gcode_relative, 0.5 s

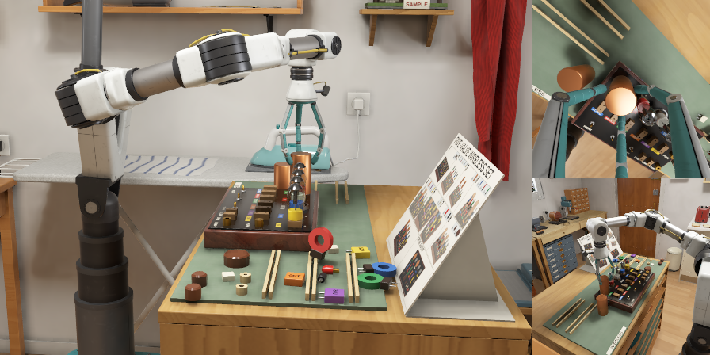R 550 9 156, 1 -1 -100, 17 -98 1, 58, tips 0 -37 203, 29 17 205, -29 18 205. Base. Camera 619 -1799 527, -9 97 -23, 100 9 1

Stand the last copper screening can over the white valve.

G91 G1 X-0.3 Y-0.3 Z0.0 A0.0 B0.0 C0.0 S70.8
M100 (thumb) 0.0 6.2 -2.2
M100 (index) 0.9 -0.2 -4.2
M100 (middle) 1.8 -2.2 -4.0
